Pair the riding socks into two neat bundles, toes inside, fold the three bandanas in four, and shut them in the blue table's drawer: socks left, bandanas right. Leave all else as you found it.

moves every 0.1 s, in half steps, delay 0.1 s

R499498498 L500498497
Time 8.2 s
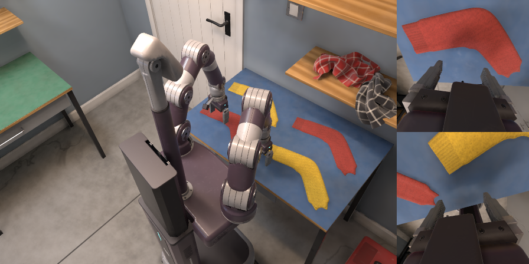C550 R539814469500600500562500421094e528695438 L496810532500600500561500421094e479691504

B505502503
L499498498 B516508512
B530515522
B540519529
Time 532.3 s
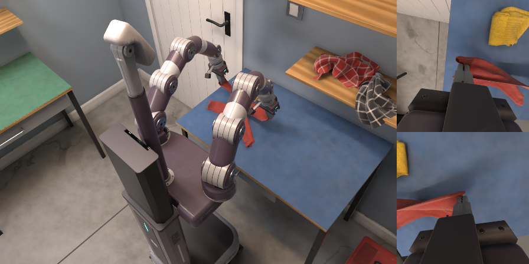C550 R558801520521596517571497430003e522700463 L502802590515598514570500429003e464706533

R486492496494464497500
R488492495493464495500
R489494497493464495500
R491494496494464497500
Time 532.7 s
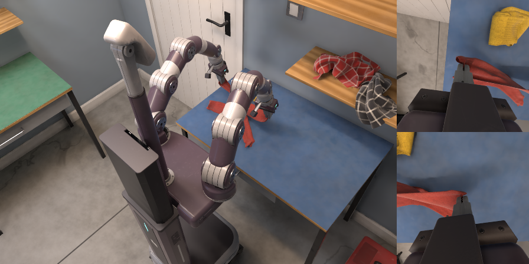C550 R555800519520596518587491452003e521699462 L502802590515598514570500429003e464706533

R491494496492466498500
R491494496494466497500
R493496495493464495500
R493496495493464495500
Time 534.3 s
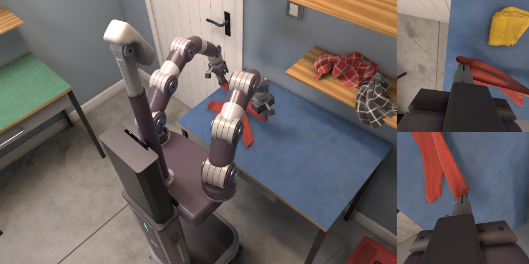C550 R550798518516597516580477556003e519696461 L502802590515598514570500429003e464706533

R501498497494464494500
R502498496494466494500
R503500498494466494500
R504500500493464495500
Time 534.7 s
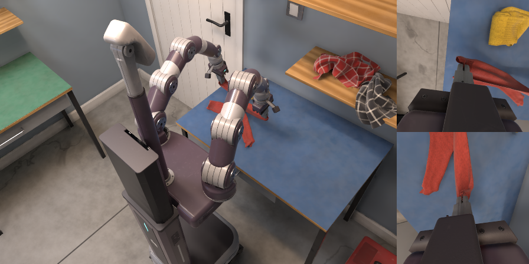C550 R551798518516597516561477576003e519696461 L502802590515598514570500429003e464706533

R504500500493464495500
R503500498494464494500
R503502498496466493500
R506502499494466494500
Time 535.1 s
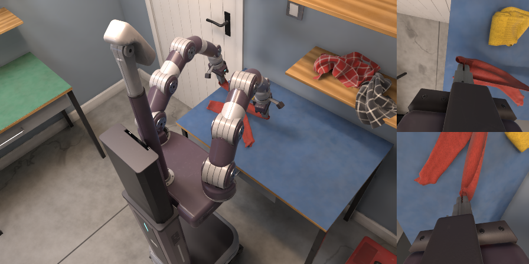C550 R552799519516597516537479590003e520697462 L502802590515598514570500429003e464706533

R506500499494464494500
R506500499495464496500
R506500499494466494500
R506502499496466493500
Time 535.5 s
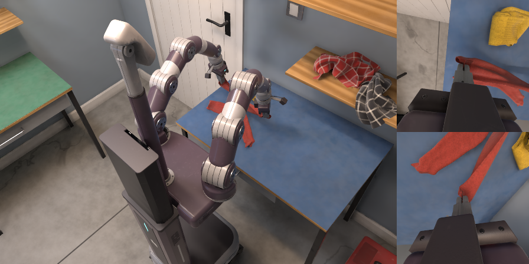C550 R553799519516598516511483598003e521698462 L502802590515598514570500429003e464706533

R504502500496464493500
R506502499495464491500
R507500500495466491500
R506502499496466493500
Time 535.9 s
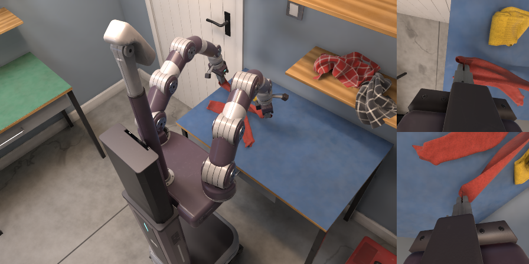C550 R554800519517597516484487598003e521699463 L502802590515598514570500429003e464706533

R506502499496466493500
R509502499496464493500
R509502499495464491500
R508502498496468493500
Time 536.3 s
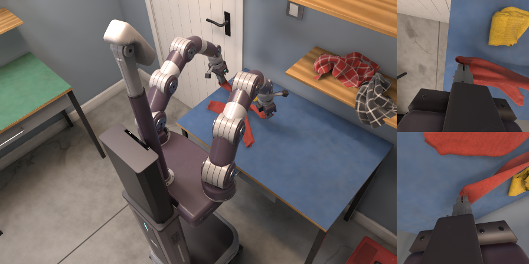C550 R556801520518597517461491592003e522699463 L502802590515598514570500429003e464706533

R506502499494472494500
R506502499497480495500
R503502498498486497500
hold
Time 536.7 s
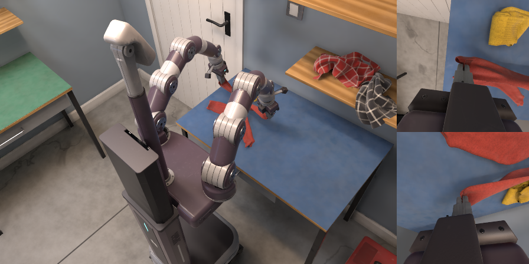C550 R558802520519597518441496581003e523700463 L502802590515598514570500429003e464706533

hold
hold
R504510500502500499500 L497510499
R509524504 L497524499
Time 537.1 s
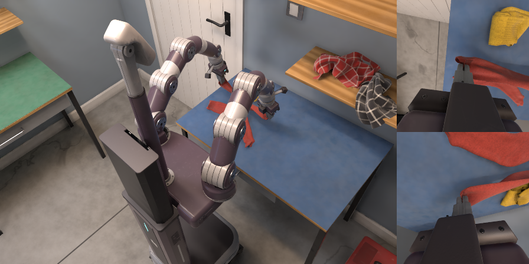C550 R558802520519597518440497580003e523701463 L502802590515598514570500429003e464707533

R506538503502502499500 L496538498500498500500
R498546497503504501500 L494546494
R483546487501506502500 L489546485499500503500
R470544476499510505500 L486542476498500504500
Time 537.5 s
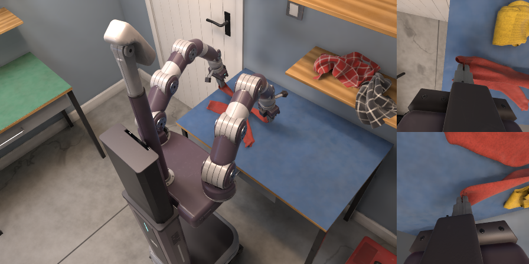C550 R558811520518596519442495581003e525706466 L501811589514598514571500429003e465712535

R464536470498518508500 L484536472496496505500
R460530467498522508500 L481530472496492505500
R459526468498524508500 L479526468496492505500
R457524465497526511500 L477520465494492506500
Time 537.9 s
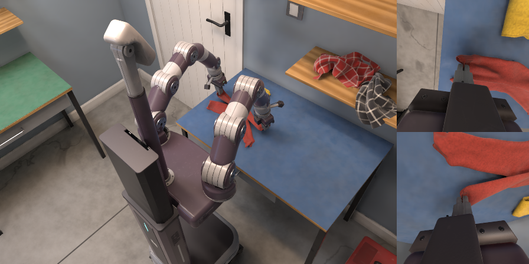C550 R550819514516598515454494588003e523707468 L498820584510599511573500432003e466714535

R454518464497526511500 L476516466494490506500
R452514465497524511500 L477514465496488505500
R452512465494524510500 L477512465497488502500
R453508467494522510500 L478508466497488502500
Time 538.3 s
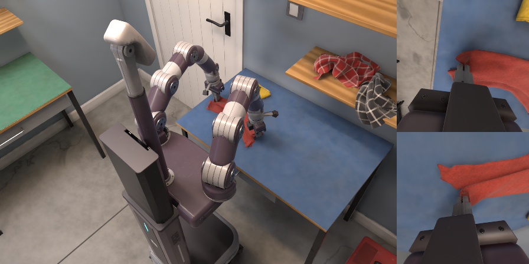C550 R540824507510599511472493596003e520707468 L493824577507599508578500438003e465712534

R453506470494520510500 L481506467497488502500
R457504474493518508500 L484504472498490504500
R468502481495514507500 L487504477498492504500
R478500485498508504500 L491500484498494501500
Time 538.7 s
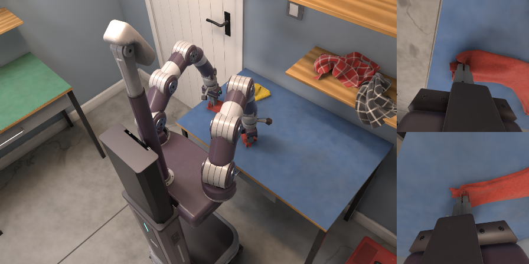C550 R532825502506600506485495599003e517706468 L489825571505600507583500444003e465711533

R488500491499504503500 L497498490
hold
hold
L499498498
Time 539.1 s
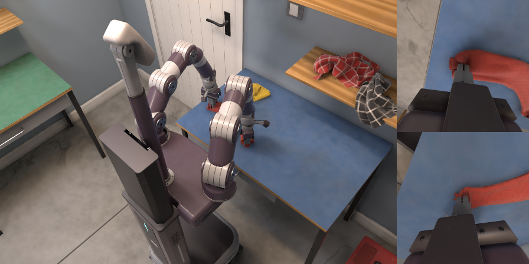C550 R529825500504600504489496599003e516706468 L488826569504600506584500446003e465711532

R501498497500500500514 L497498499500500500515
R500498493500500500510 L496498500500500500510
R500500488500500500518 L492500502500500500511
R500500484 L490500506
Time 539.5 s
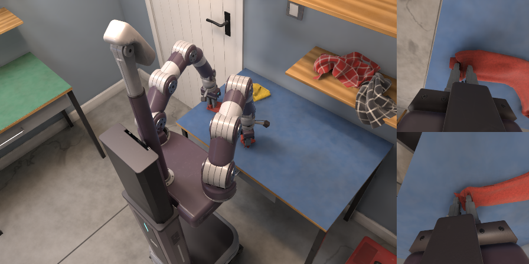C550 R529825499504600504489496599013e516705467 L488826569504600506584500446016e464711533

R501500481500500500517 L486500508500500500504
R502498480 L483498510
R502498480 L481498511
R501498478 L477496513
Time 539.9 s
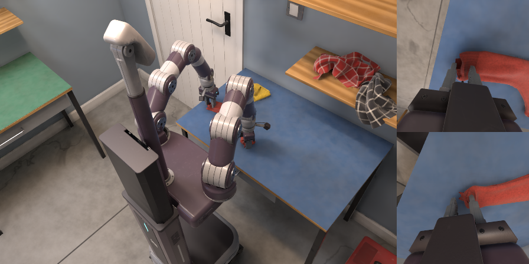C550 R529825496503600504489496599030e517704466 L484826571504600506584499446030e462711534

R501498478 L476498514
R500498484 L484498509
L494498501
R501500497
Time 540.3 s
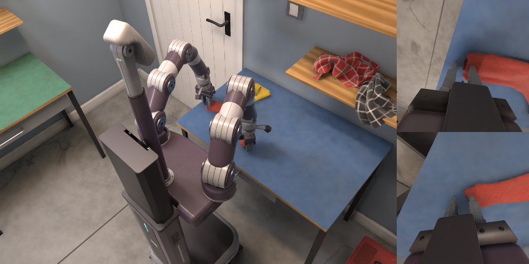C550 R530825493503600504489496599030e517704465 L481826574504600506584499446030e460711536

hold
hold
hold
R501476497500500500504 L499480498500500500503
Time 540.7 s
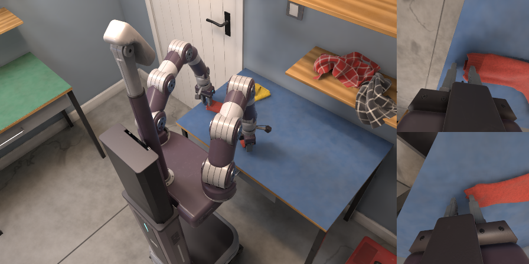C550 R530826492503600504489496599030e518704465 L480826574504600506584500446030e460711536

R501452497500500500509 L499460498500500500509
R500436493 L501446497
R504430491500502500503 L501438497500500500511
R511438487500512500500 L501442495500506500500
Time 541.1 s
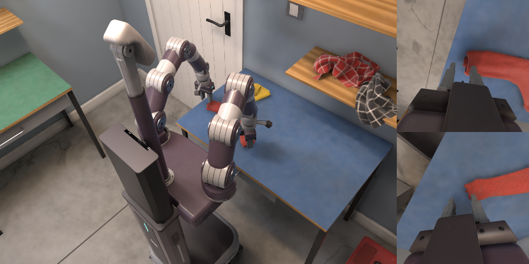C550 R530813492504600504490496599042e515694458 L481816574504600506584500446041e458704532

R515450482503524501500 L502452492502514499500
R524458474503532501500 L505458488502518499500
R534464462501536502504 L505460481500518500504
R542468453503536501500 L508464474500518500500
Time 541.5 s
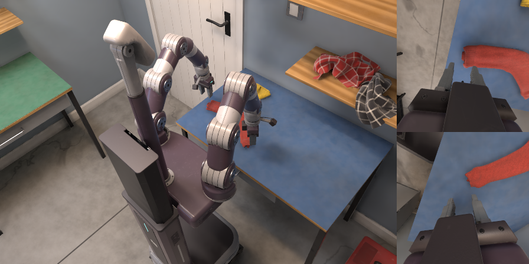C550 R535804486504600505512494599046e516688449 L481806572506600506577500436045e456697527

R545470446503536501500 L508466470502520499500
R548474443502536499500 L509468467502520499500
R551476441502536499504 L511472466502520499504
R549478442500536500500 L512478465502520499500
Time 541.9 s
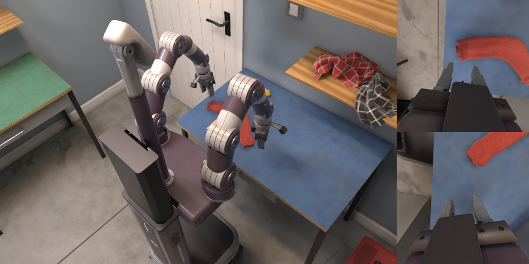C550 R546798475505600507538492592050e518683440 L484800565507599507567500425049e455691521

R547480445500536500500 L512482465500518500500
R543482450503536501500 L512486468500516500500
R541482455503536501500 L510490469500516500500
R538482457503536501500 L510494469500514500500
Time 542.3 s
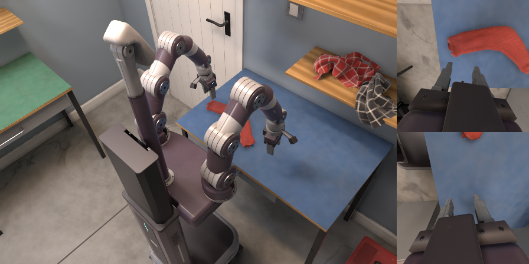C550 R556794464506600508561491578050e521681432 L486797558508599507556501417049e456688516

R534482459503536501500 L512494468498512501504
R533484460503536501500 L512494468498512501500
R534484459503536501500 L513494467498512501500
R533484460503536501500 L513494467498512501497
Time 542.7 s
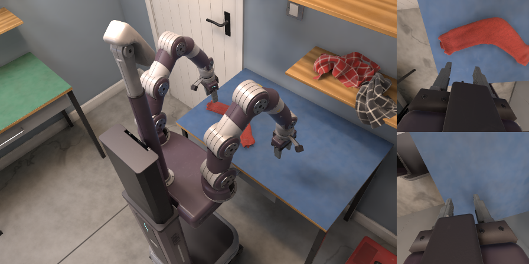C550 R563790456507599509580489559050e522679427 L489796551508600505548501412053e457686512

R534484462503536501500 L515494466498512501500
R532484463503534501500 L515496466500512500500
R529486462501534502500 L514496464500512500500
R529488462501536502500 L514496464498512501500
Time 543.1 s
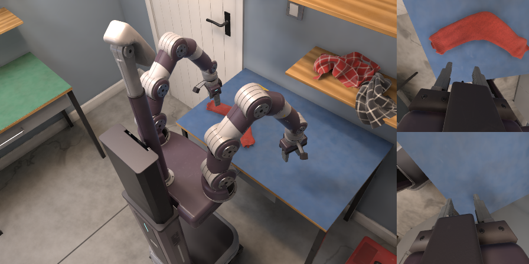C550 R571787448508599509593490535050e523679422 L493795544507600504540501408050e458685508

R530490464503536501500 L516496463498512501500
R529490467503536501500 L518496462498512501504
R527490466503534501500 L516498463498510501500
R524492470503532501500 L514498464498510501497
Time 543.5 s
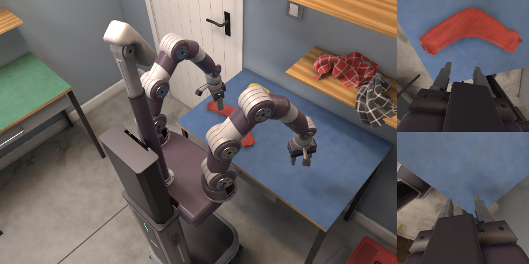C550 R577785440509599510599490509050e525679419 L497795536507600503532501405054e460684505

R520494475503528501500 L514498469500510500500
R514496480503522501500 L510498478500508500500
R508498486502514499500 L507500484
R503498494500508500500 L502500492499502498500
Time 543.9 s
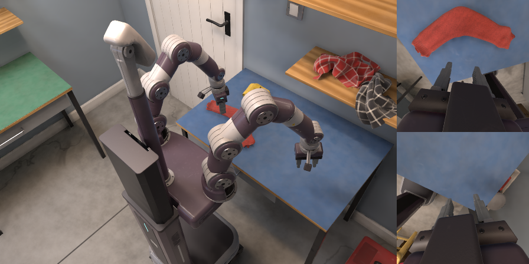C550 R581785436510599511599491492050e527679417 L500795531506600503527501404051e461684502

L498498497
hold
hold
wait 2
L498500501
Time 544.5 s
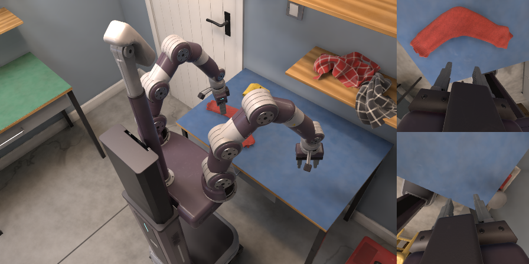C550 R581785436510599510599491490050e527679417 L500795531507600502526501403051e461684502

R497498502
hold
hold
hold
L512500484500502500500
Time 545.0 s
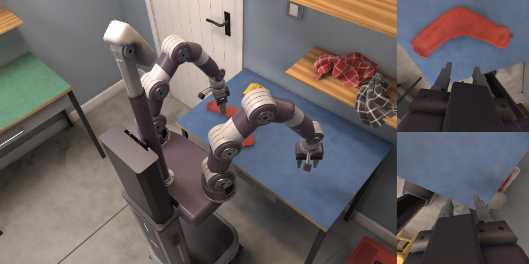C550 R581785436510599510599491490050e527679417 L500795531507600502526501403051e461684502

L528504468501504502500
L542512453503504501500
L549520444503504501505
R497498499 L549526442503506501500
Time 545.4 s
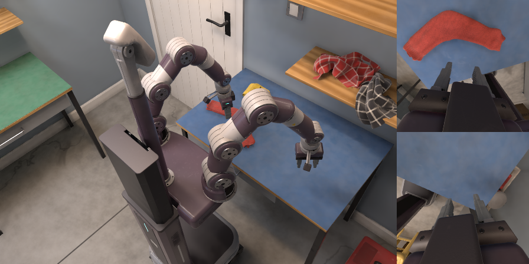C550 R581785436510599510599491490050e527679417 L509798522505600504523503403056e468686498

L547530445504508500497
L543534450503506498500
L540536454502506499500
L538540457502506499500
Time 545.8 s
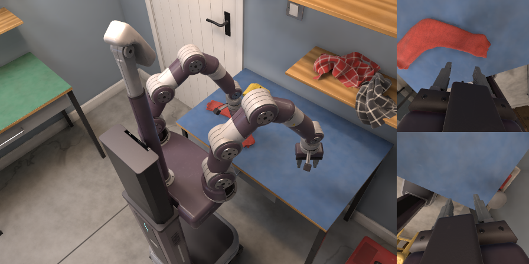C550 R581785436510599510599491490050e527679417 L519805511505600507518506402053e477692493

L534544462502506499500
L529550467503506498500
L527554471503506498500
L521556476504504500500
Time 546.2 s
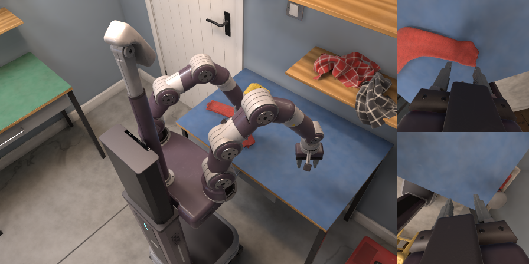C550 R581785436510599510599491490050e527679417 L526816503505599509514508401053e486701489

L515554482504504500500
L511544487
L505530493
L500514496
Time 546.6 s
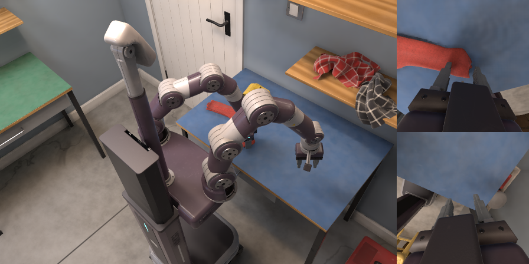C550 R581785436510599510599491490050e527679417 L529826500505599511512510401053e492709487

L499502498
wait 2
L498500501
L498502501
L498504501
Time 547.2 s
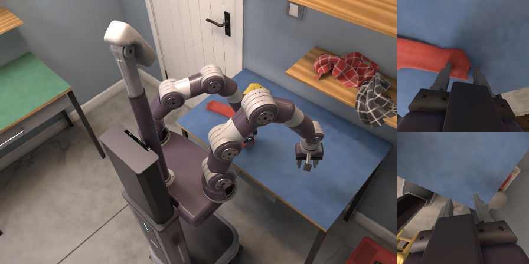C550 R581785436510599510599491490050e527679417 L529827500505599511512510401053e492710487

L498504501
L497504499
L497504499
L498504501
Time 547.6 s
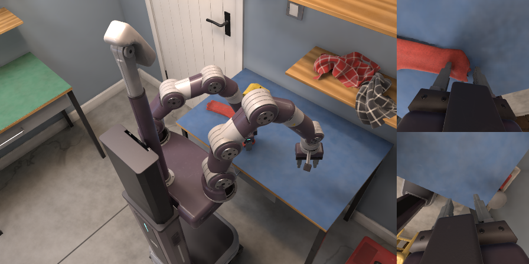C550 R581785436510599510599491490050e527679417 L529828500505599511512510401053e493711487

L498504501
L498504501
hold
hold
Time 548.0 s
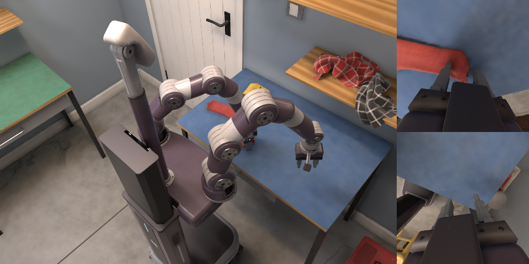C550 R581785436510599510599491490050e527679418 L530828500505599511512510401053e493711487

hold
L498504504502500499493
L497502506
L496502509502500499492
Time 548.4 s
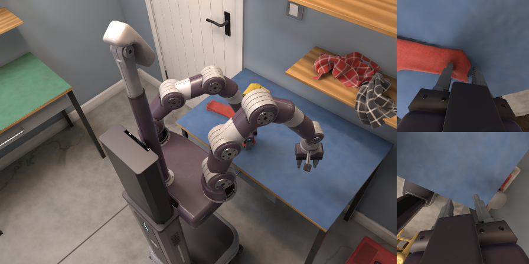C550 R581785436510599510599491490050e527679417 L529828501505599511512510401047e493711488

L497502511
L497502511500500500490
L497502511500500500490
L496502509500500500492
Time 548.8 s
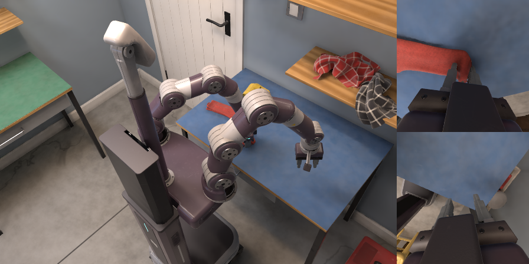C550 R581785436510599510599491490050e527679418 L529828503505599511512510401028e493711489

L496504509
L498504508500500500492
L497504511
L496504509499502498495
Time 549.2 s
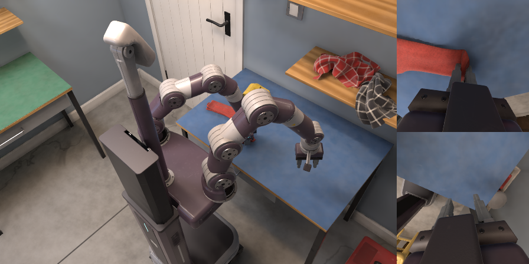C550 R581785436510599510599491490050e527679418 L529828504505599511512511401013e493711490

L496502509
L496504509500500500500
L497504511
L496504509
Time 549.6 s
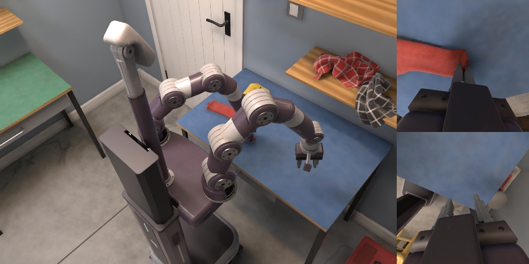C550 R581785436510599510599491490050e527679418 L529828506505599511512510401007e492711491

L497502506
hold
hold
hold
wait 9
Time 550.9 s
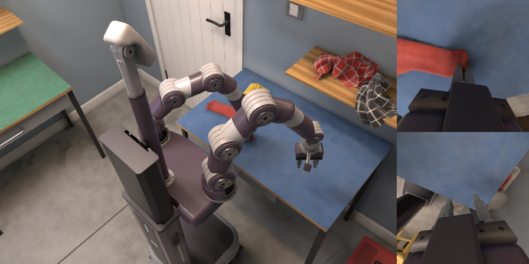C550 R581785436510599510599491490050e527679418 L529828506505599511512510401007e492711491

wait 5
L496490505499500498500
L496476509
L496462514496500498500
L495452519494500497500
